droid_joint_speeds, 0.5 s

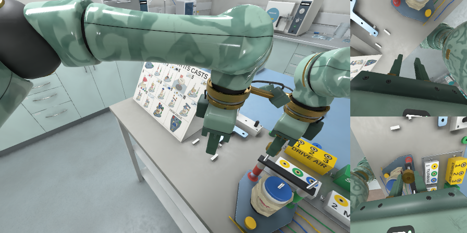R joints 111 63 -99 125 134 -110 53, 380 -266 186, 0 0 -100, 69 -72 0, 29. L joints 116 -2 -92 93 143 -105 16, 354 -87 240, 0 0 -100, -93 36 0, 32. Torso joints 370. Base. Head 0 42. Camera 139 0 514, 74 0 -67, 0 -100 0

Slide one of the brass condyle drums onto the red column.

[-0.04, 0.00, 0.00, 0.00, -0.06, 0.03, -0.02, 0.80, 0.00, 0.00, 0.00, 0.00, 0.00, 0.00, 0.00, 0.71, 0.000, 0.000, 0.000, 0.000, 0.00, 0.00]
